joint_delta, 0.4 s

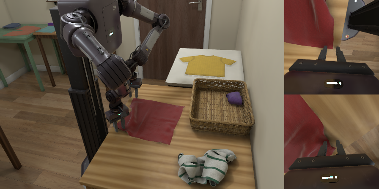R joints 73 37 -144 123 -35 -42 -161, 176 -179 24, 0 0 -100, -62 -78 0, 30. L joints 55 37 -125 121 -49 -52 74, 145 128 25, 0 -1 -100, -100 -1 0, 30. Torso joints 823. Base. Camera 620 -1000 820, -29 79 -54, 95 30 -8

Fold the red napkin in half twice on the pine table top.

R532586590555377531507511 L561510574542364570585511 B500500500
